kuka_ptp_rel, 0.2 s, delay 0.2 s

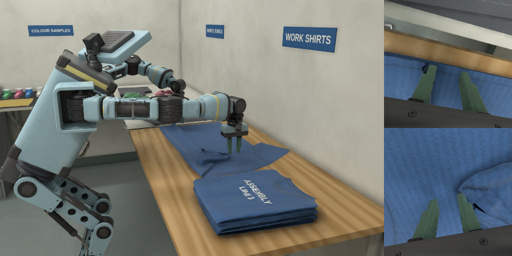R joints 121 23 -95 42 -86 85 -72, 697 -284 39, 1 1 -100, -100 0 -1, 30. L joints -40 145 57 87 -73 69 -45, 581 240 35, -1 0 -100, 100 2 -1, 36. Torso joints 326. Base. Camera 120 -1558 588, 28 91 -30, 96 -29 -1

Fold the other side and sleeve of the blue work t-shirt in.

R: PTP_REL {A1 2.63, A2 0.47, A3 0.40, A4 0.89, A5 0.48, A6 2.68, A7 0.45}
R: GRIP(38.2)
L: PTP_REL {A1 0.06, A2 -0.42, A3 4.78, A4 -2.17, A5 -0.52, A6 5.32, A7 -0.93}
